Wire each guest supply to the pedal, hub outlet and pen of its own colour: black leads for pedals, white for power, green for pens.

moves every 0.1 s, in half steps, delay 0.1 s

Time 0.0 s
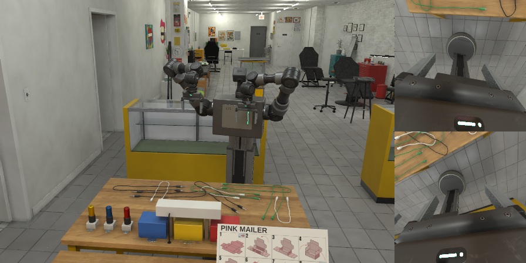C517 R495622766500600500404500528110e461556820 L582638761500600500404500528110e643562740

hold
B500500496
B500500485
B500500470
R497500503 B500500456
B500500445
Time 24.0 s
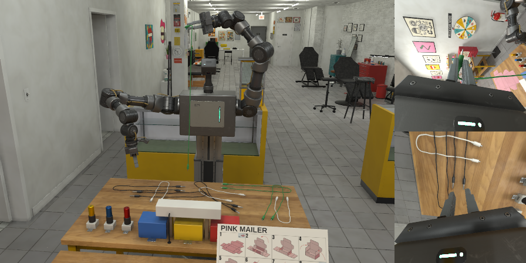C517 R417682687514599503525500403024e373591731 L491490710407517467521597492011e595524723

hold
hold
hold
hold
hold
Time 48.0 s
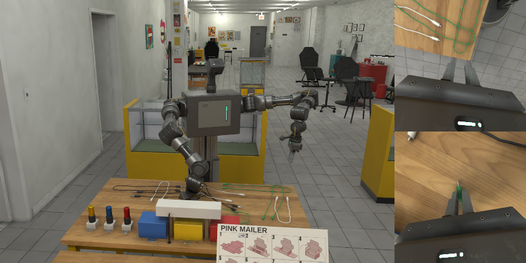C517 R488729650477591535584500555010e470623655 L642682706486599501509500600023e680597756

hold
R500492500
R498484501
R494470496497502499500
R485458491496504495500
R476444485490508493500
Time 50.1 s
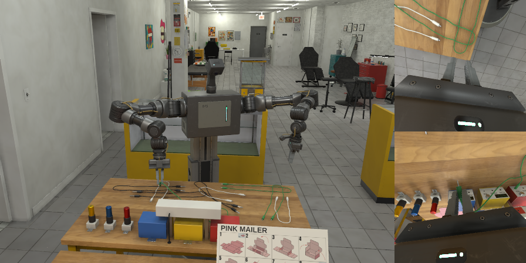C517 R452688642502592462600500504010e396601683 L642682706486599501509500600023e680596756

R441484437465524500500
R441484432463522501500
R440484431464522503500
R437486430465522505500
R437484430465522505500
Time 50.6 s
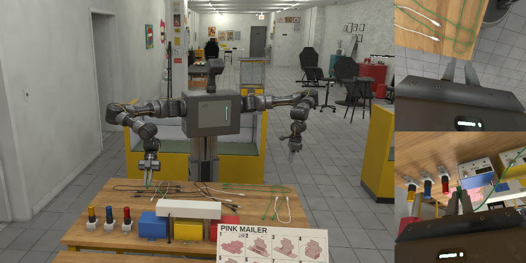C517 R437684626490577437599500485010e390606690 L642682706486599501509500600023e680597756

R438486431464522508500
R442488434465522509500e498514501
R446494439467522509500e502514495
R456508445469520510500
R464524455474518510500
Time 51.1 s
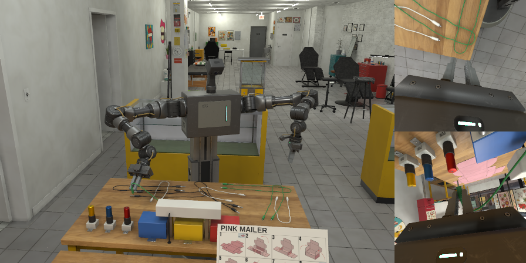C517 R422682610471555421594500466010e389610691 L642682706486599501509500600023e680597756

R474534468478514510500e514536483
R485536476484510507500e516538486
R492532486489508505500e514532487
R499522492492504501500e510518489
R501512497e506508495
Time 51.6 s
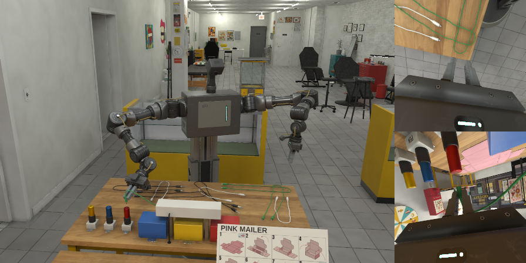C517 R418690604461542418590500457010e393618687 L642682705486599501509500600023e680596756

R500504500498500501500e504504498
hold
hold
hold
R501508497
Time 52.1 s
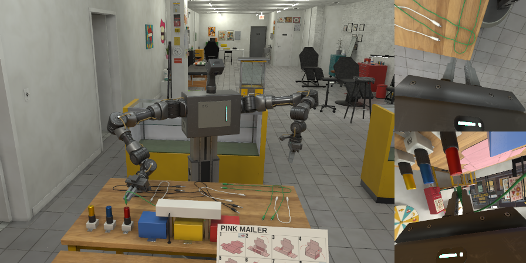C517 R418690604461541418590500457010e393618687 L642682705486599501509500600023e680597756

R501516497e503510497
R501518497e504514498
R500514500e502510499
R500510500e500506500
R500510500
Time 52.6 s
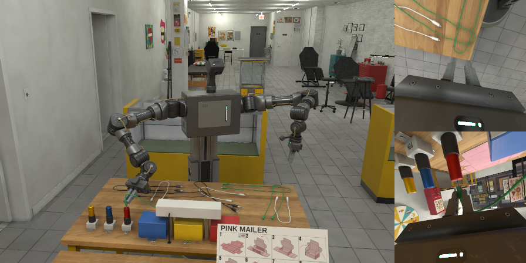C517 R418694604461541418590500457010e393620686 L642682705486599501509500600023e680596756

R500510500
R500510500
hold
hold
hold
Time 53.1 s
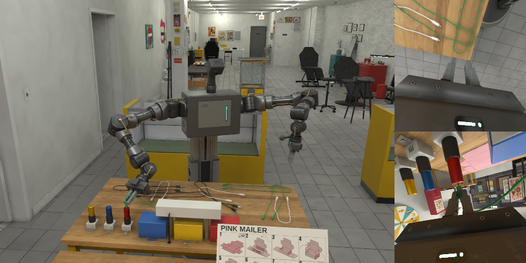C517 R418695604461541418590500457010e394621686 L642682706486599501509500600023e680597756

hold
R500510500
R500518500
R500524500e504514498
R500526500e503520501
R499524498
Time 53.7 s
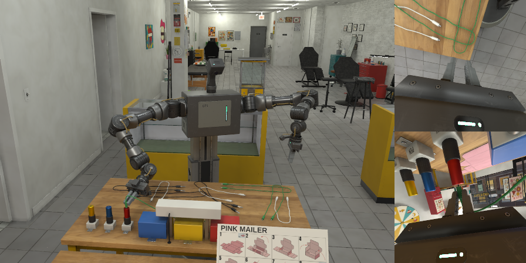C517 R418697604460540417590500457010e395623685 L643682706486599501509500600023e680597756

R499518498
hold
hold
R499522498
R499524498
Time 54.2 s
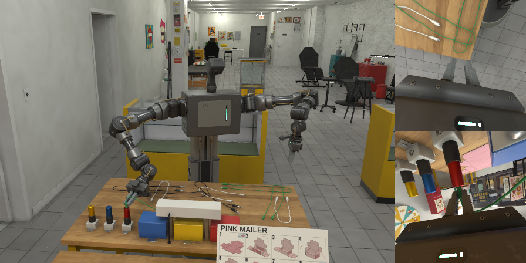C517 R418697604460539417590500456010e395623685 L643682706486599501509500600023e680596756

hold
hold
R499514498
R499506498
R499500498
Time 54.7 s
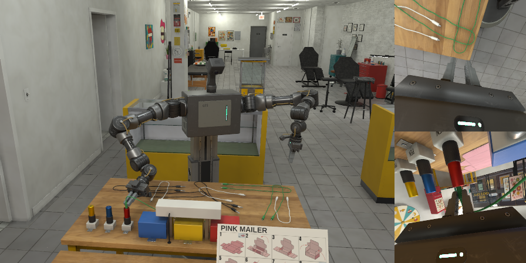C517 R418697604460540417590500456010e395623685 L643682706486599501509500600023e680596756

R499496498
hold
R502494499
hold
hold
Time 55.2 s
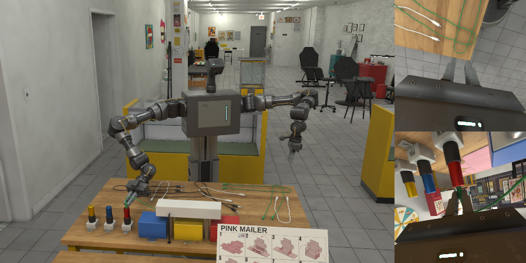C517 R418697604461542418590500457010e394623686 L642682705486599501509500600023e680596756

hold
R502494499498500501513
hold
hold
R501500502
hold
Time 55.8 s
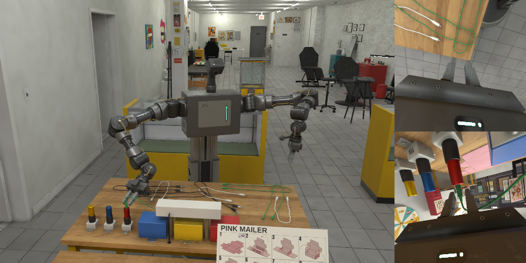C517 R418696604461541418590500457023e394623686 L642682706486599501509500600023e680596756

hold
hold
hold
hold
R502494505 L497502493500496500500
R504488509 L492506482500494500500
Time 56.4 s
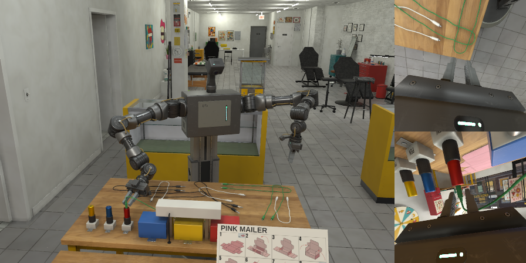C517 R418696604461541418590500457023e394623686 L642682706486599501509500600023e680596755

R508476518 L483512468501488502500
R512466526500498500500 L477518453499482503500
R518452536502494499500 L470524439499476503500
R522442543504490498500 L464528426499470503500
R525440546507482497500 L456532412500466504500
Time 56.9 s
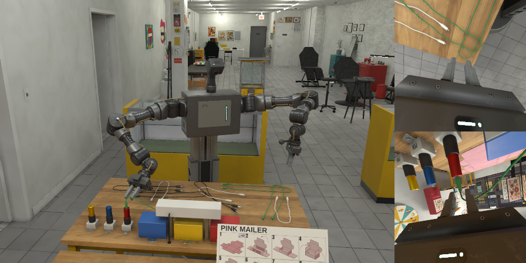C517 R420689609462542417591500459023e390620690 L638686696485599499496500600023e677598747

R527444545509476496500 L450534404500462504500
R526456543514470496500 L447538399497460503500
R525470537516468497500 L449538398497460503500e448526418
R524486533516464497500 L452538399497460503500
R523494531516462497500 L452538399497458503500
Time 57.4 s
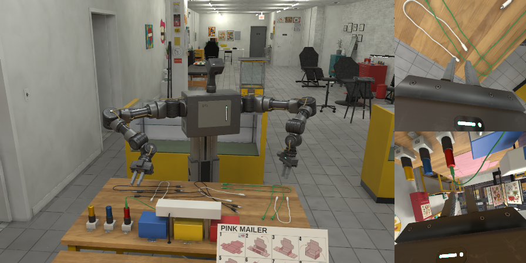C517 R427677620481550416598501479023e380615704 L626695673483598494465500594023e667604726

R521496528517462499500 L450538400495458504500
R522496529517462499500 L449538402495458504500
R522498529518464501500 L452540403495458504500
R520498530516462502500 L452538403496458502500
R520496530517462503500 L457536410496462502500
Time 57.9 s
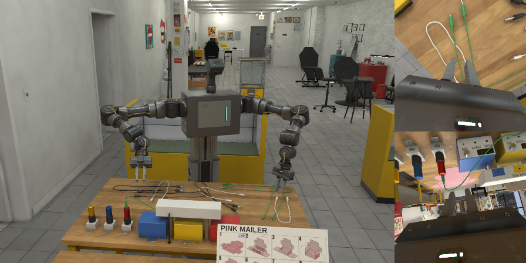C517 R433676628510563423599501514023e374614718 L612706646483597485431499573023e647616706

R519496531517462503500 L458532418496466502500
R519496531516464506500 L468526433496470502500
R519496533516462506500 L473520446496476500500
R521496532514462507500 L484514461496482500500
R519496533515462509500 L489510476498490501500
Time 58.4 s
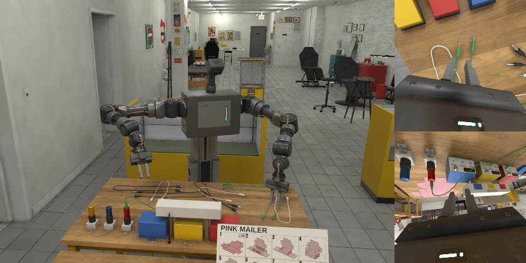C517 R438675636530574440589500545023e373613721 L603713628487597479415500553023e631623697

R518496534515462509500 L497504488498494501500
R518496534513464509500
R518496534514464511500
R517494532512462512500 L500500500
R515496533512462512500
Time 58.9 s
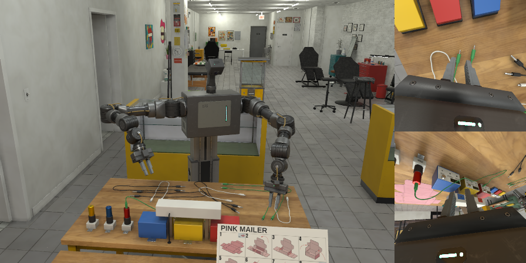C517 R442674643539582458572500569023e374612718 L602713626487597477413500549023e629624696

R514498531510462513500
R512500527509464516500
R513502523509464516500
R512504517509462516500
R510508513507462516500e523484454
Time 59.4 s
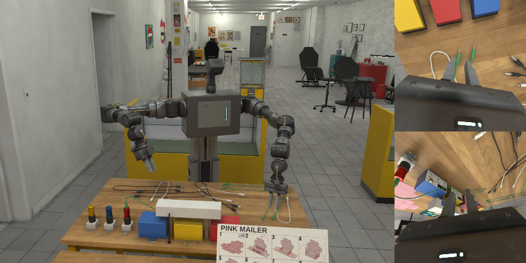C517 R445674651539589479547501588023e377610710 L602714626487597477413500549023e629624696

R510508508505462515500
R509508509505462515500
R508510507504462518500
R508510507503464516500
R510510507501464517500e529478458
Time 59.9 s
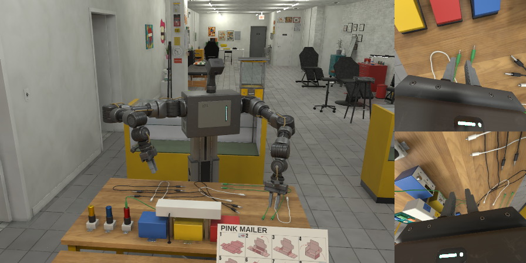C517 R448676653529596496512500599023e385606697 L602714626487597477413500549023e629624696

R510508507501464517500e530468460
R507506506499462518500e533464461
R507508506497462517500e536462464
R506508504497462517500e533458467
R506508504496464515500e535460471
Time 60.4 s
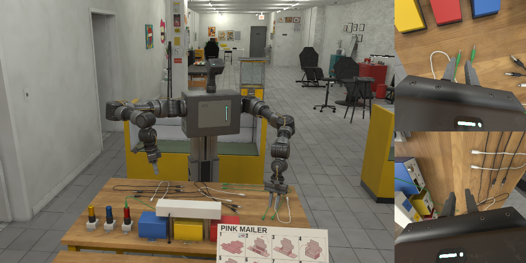C517 R450678655517599503482500598023e391600689 L602714626487597477413500549023e629624696

R508508503494464516500e533472472
R508508503494464516500e531488471
R508506503493462514500e531492473
R508508503491462515500
R509508500491462513500
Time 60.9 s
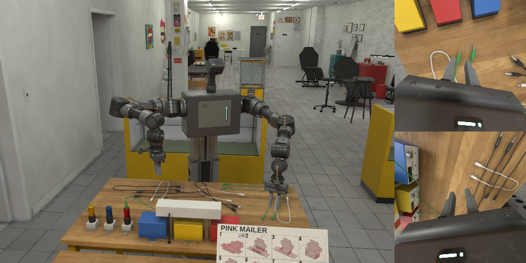C517 R452681655501600501449500586023e401593681 L602714626487597477413500549023e629624696

R509506500491464513500
R509506500490468511500
R507506501492472510500e522484486
R505504502494478507500
R503502501495486504500e511484495
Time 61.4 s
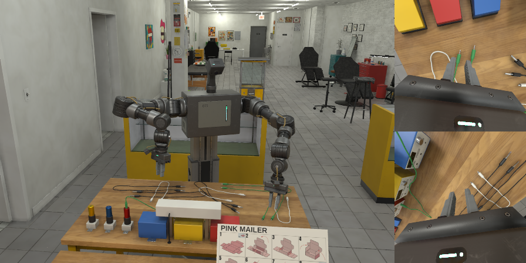C517 R454682655492599492427500568023e407591676 L602714626487597477413500549023e629624696

hold
R500500500498498501500
R500500500
hold
hold
L501506502498500501500
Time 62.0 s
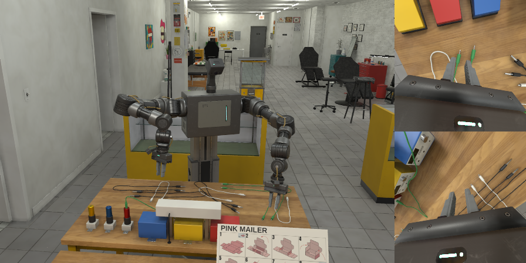C517 R454683655491599489424500565023e408589676 L602714626487597477413500549023e629624696

L501516502493500503500
L503530501487500506500e531520519
L503540503484500509500
L505546502484500509500
L503548503484500509500
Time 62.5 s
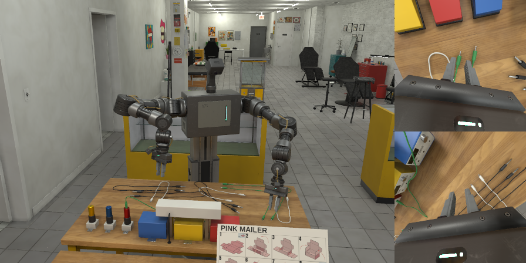C517 R454683655491599489424500565023e408590676 L602720626483594469413500549023e635630701

L501540502487500506500
L501532502
L500520500
L500512500
L498506501
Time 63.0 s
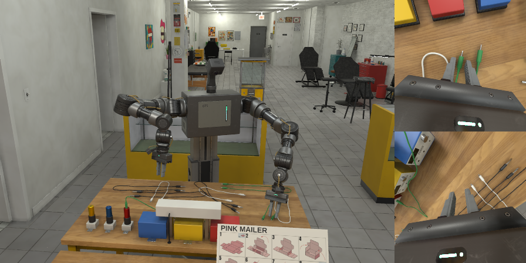C517 R454682655491599489424500565023e408590676 L603728627480591463413501549023e637636703

hold
L500500500
L500500500500500500477
L500500500
hold
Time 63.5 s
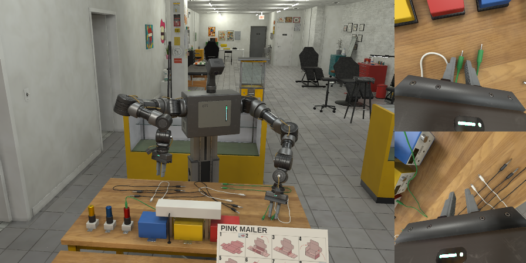C517 R454682655491599489424500565023e408590676 L603729627480591463413500549019e637636703

hold
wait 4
L501492502
L500484504
L498468514498506501500
L495456527499512503500
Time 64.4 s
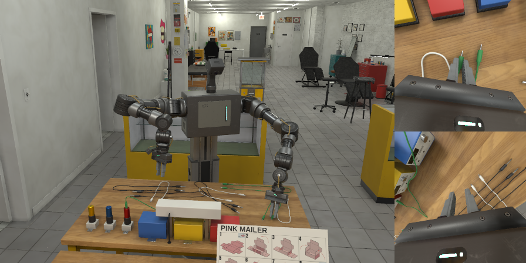C517 R454683655491599489424500565023e408590676 L602727627480591463413501550010e639634704

L493438543496518502500e553454524
L489426558496524502500
L487418574495530502500
L484416582495534502500
L484416586494536501500
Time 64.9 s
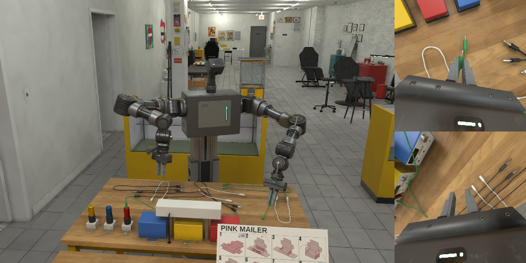C517 R454683655491599489424500565023e408589676 L600710640472589464424502565010e655622713

L482416587494538501500e552442547
L482414587494538501500
L483414584493536499500
L483414584493536499500
L483414584492538497500
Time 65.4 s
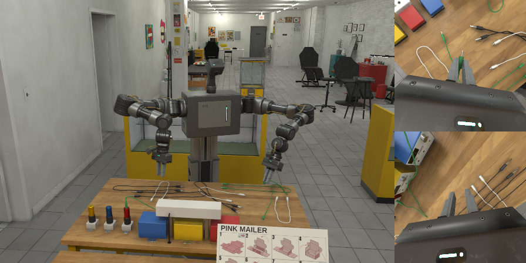C517 R454682655491599489424500565023e407590676 L596689662462587469448508585010e666609726

L484412580492538497500
L486410570492536497500
L489402553492534497500e511438534
L491396539491536495500e504430529
L494388520490536493500
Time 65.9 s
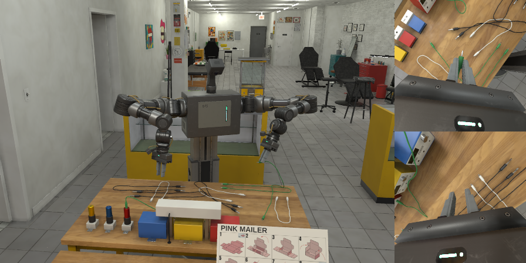C517 R454682655491599489424500565023e408589676 L593666679456586474476516596010e671595736

L497384508490534493500
L500380500490534493500
L500380500489534494500
L500380500489534494500e482432515
L498382501486534493500e478430514
